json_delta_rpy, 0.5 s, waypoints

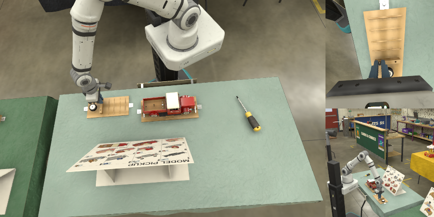R 109 -514 41, 0 -1 -100, 91 -42 0, 8. Base. Camera 658 -393 892, -37 14 -92, 48 88 -6

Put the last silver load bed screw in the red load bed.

{"arm": {"position": {"x": 9.0, "y": 11.7, "z": 61.2}, "rotation": {"roll": 0.0, "pitch": 0.0, "yaw": 0.1}, "grip": 0.05}, "base": {"forward": -0.9, "left": 0.0, "turn_left": 0.0}}
